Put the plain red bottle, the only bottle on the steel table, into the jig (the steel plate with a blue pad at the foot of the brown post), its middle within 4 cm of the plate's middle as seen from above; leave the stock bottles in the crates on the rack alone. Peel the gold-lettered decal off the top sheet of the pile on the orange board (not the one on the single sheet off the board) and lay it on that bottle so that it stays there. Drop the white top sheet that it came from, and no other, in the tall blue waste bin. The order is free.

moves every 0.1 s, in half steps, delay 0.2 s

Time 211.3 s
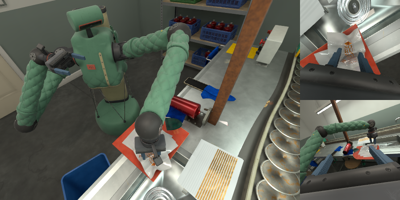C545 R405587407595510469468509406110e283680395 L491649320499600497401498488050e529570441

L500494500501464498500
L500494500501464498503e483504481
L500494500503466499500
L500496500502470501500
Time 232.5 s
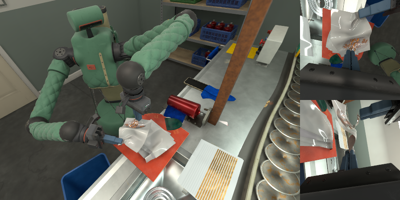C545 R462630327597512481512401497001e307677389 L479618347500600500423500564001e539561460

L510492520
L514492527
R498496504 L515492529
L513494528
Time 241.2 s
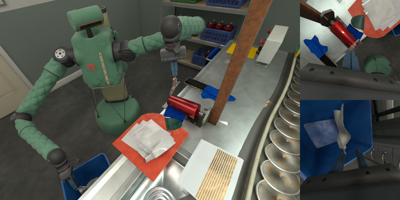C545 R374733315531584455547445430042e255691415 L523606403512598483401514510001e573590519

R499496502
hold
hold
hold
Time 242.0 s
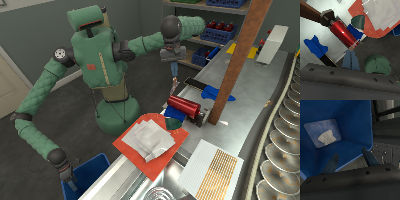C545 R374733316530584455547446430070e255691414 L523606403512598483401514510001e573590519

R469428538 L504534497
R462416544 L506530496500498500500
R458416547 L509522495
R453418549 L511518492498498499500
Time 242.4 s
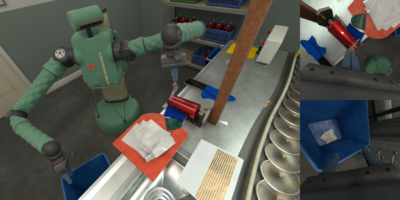C545 R368720323530584455547445430070e248686417 L524614402512598483401514510001e574594519

R450418549 L511516490
R448416549 L511516490500496500500
R448416550 L513516491500496500500
R448420550 L514514489497494501500
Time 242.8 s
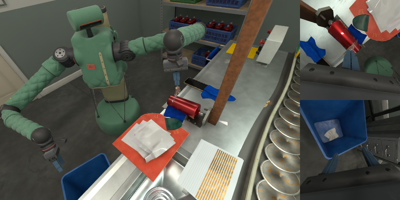C545 R359702333530584454547445431070e237678422 L527619400512598483401514508001e575596519

R448418550 L516514490497494501500
R452424546 L516514490498494499500
R456432541 L514514489498492499500
R466448530 L514514489497492501500
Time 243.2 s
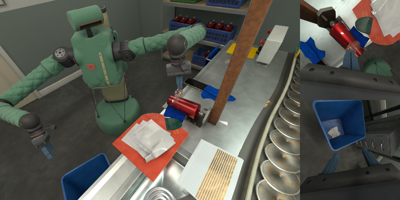C545 R348685344530584454547445431070e226669429 L530623398512598483401513504001e575598519

R477466520 L513514491497492501500
R489482510 L516514490497492501500
L516514490497492501500
L513514491498492499500
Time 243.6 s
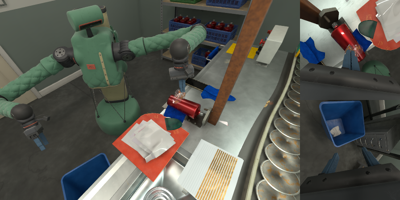C545 R342676350530584455547445430070e219662434 L534627395513598482401513498001e575599518

L513516491498492499500
L512514493497492501500
L512514493497490501500
L512514493497490501500
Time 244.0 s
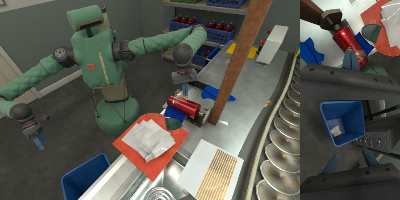C545 R342676350530584455547446430070e219662434 L537631392514597482401512492001e575600518

L512514493497490501500
L512512493496492500500
L510510494496492500500
L509510495498492499500
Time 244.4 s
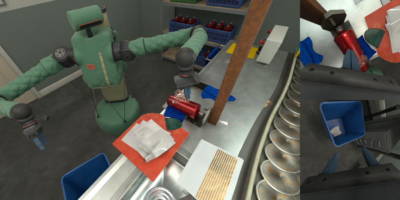C545 R342676350530584455547446430070e219662434 L540635390514597481402511484001e576601518

L506508496498494499500
L506506496497494501500
L506506496497494501500
L506506496498494499500e501504489
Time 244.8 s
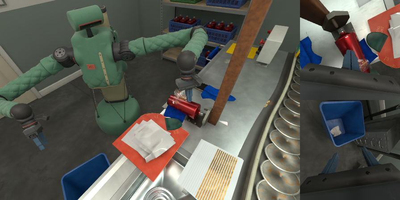C545 R342676350530584455547446430070e219662434 L542637389515597480403510479001e576602518

L506504496498496499500e500504487
Le498494490
L499498502500498500500
hold
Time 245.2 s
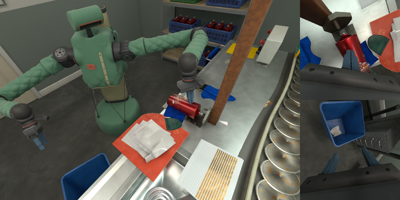C545 R342676350530584455547446430070e219662434 L544639388515597479404510476001e576604518

hold
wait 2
L499494502
hold
hold
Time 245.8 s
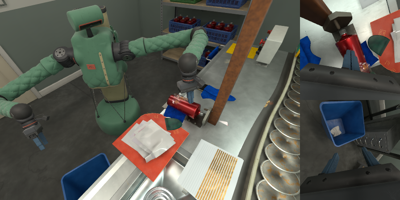C545 R342676350530584455547446430070e219662434 L544640388515597479404510475001e576603518

L499496502
hold
hold
L503498499
L506500496500500500529
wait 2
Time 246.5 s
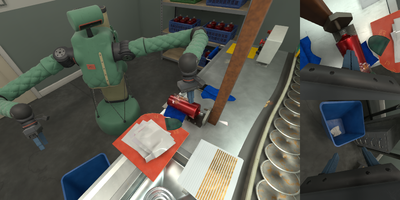C545 R342676350530584455547446430070e219662434 L545640387515597479404510475001e576603518

hold
hold
hold
L497494501
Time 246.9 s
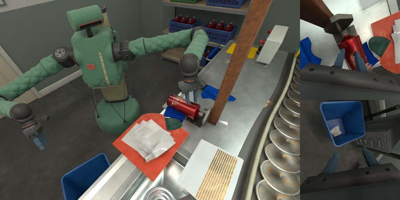C545 R342676350530584455547446430070e219662434 L545640387515597479404510475030e576603517

L497480501
L496464503
L496454505498496499500
L492452507496492500500
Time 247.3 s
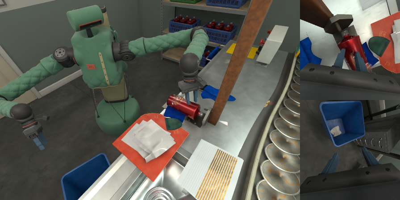C545 R342676350530584455547446430070e219662434 L545638387515597480404510475030e576602517

L486466511496486500500
L483484512496482500500
L482494514496480500500
L482498514494478499500
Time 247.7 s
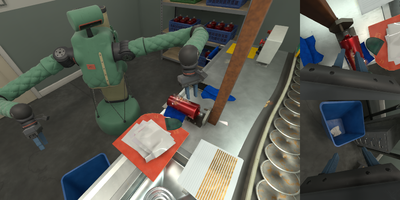C545 R342676350530584455547446430070e219662434 L544630388516596478405509469030e575600518

L480496515494478499500
L481496513494480499500
L482496514494480499500e501504494
L482498516495478502500e500500496
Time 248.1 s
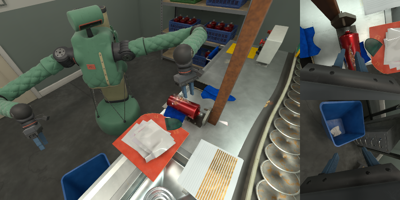C545 R342676350530584455547446430070e219662434 L540630391520595477411508454030e575600519

L482498514495478502500e498494495
L481496513494480499500
L482496514494480499500
L482496516496480500500
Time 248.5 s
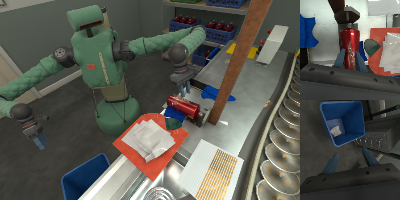C545 R342676350530584455547446430070e219662434 L537630393523594476420505440030e576601519

L482498516496480500500
L482498514494480499500
L483496512496482500500
L487496509497486501500
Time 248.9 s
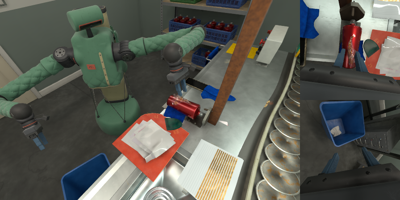C545 R342676350530584455547446430070e219662434 L533630396527593476430502429030e576601520

L493496506498494499500
hold
hold
hold
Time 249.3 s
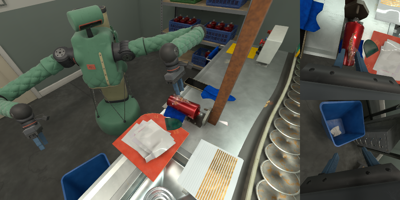C545 R342676350530584455547446430070e219662434 L531630398529593476437500422030e575600519

L486496491504500506492
L474498479508500511481
L469500472510500511500
L469502472511498514496
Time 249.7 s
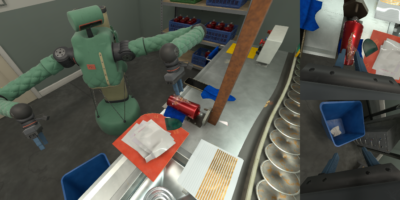C545 R342676350530584455547446430070e219662434 L529630396527594478437500422015e575599518

L474506476510498516500e487470456
R498496504 L479514483509500513500
L486524491509500513500
L490528498509500513500
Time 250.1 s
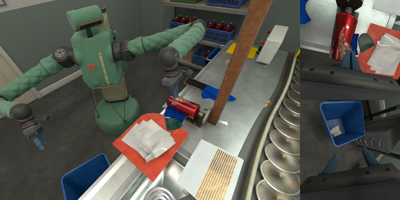C545 R342676350530584455547446430070e219662434 L524632391517598486438500422004e572590511

L496530505507500512500
L499526511506500510500
L506518516
L509506518
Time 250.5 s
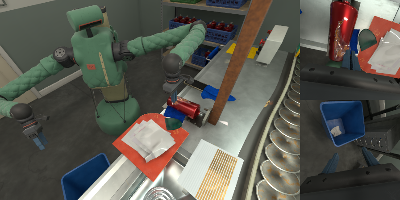C545 R342676350530584455547446430070e219662434 L522639390508599493438500422004e572591508

L512500521
L513498519500500500500
L513498519
L511498519
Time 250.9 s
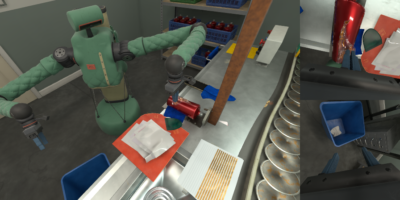C545 R342676350530584455547446430070e219662434 L525641394507600494438500422004e573595511

L511496519
L511496519500500500508
hold
L500496504
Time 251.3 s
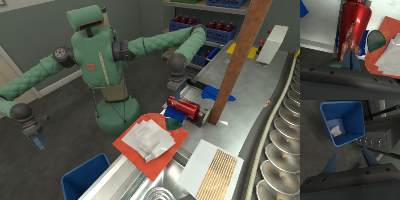C545 R342676350530584455547446430070e219662434 L528641397507600494438500422004e575599515

hold
L498496504500500500508
L498498504
L499500502500500500508
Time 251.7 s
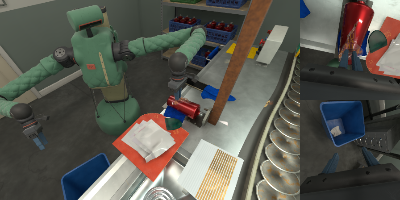C545 R342676350530584455547446430070e219662434 L528641398507600494438499422020e575600516

hold
L497498501500500500508
hold
L496498503
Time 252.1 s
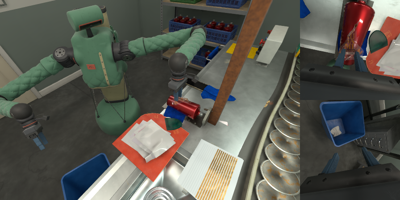C545 R342676350530584455547446430070e219662434 L529642398506600494438499422036e575601517

hold
L499498502
hold
hold
L497502501
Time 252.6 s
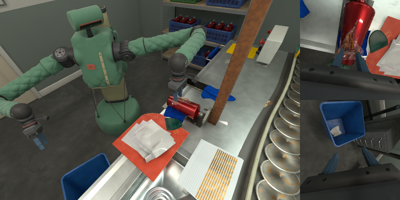C545 R342676350530584455547446430070e219662434 L529642398506600494438499422036e575601517

L497508501
L497510501
L497506501
L499506502
L499506502
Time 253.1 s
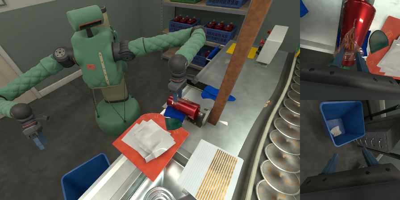C545 R342676350530584455547446430070e219662434 L528643398506600494438499422036e575601516

hold
hold
L497500501
L497496501500500500509e500500491
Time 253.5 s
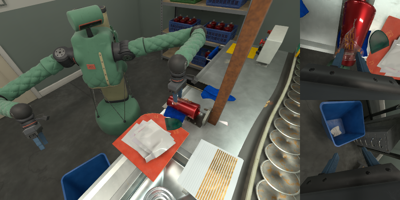C545 R342676350530584455547446430070e219662434 L528643398507600494438500422036e575601516

L499500502
L499502502499500502517
L499504502
L499506502500500500524
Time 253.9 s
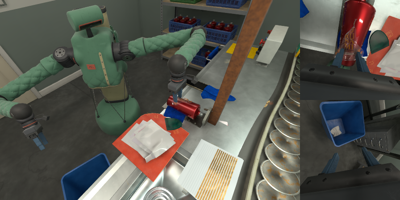C545 R342676350530584455547446430070e219662434 L528643398507600495438500422036e575601516

L497510501
L498510499500502500518
L499504502
L498504504
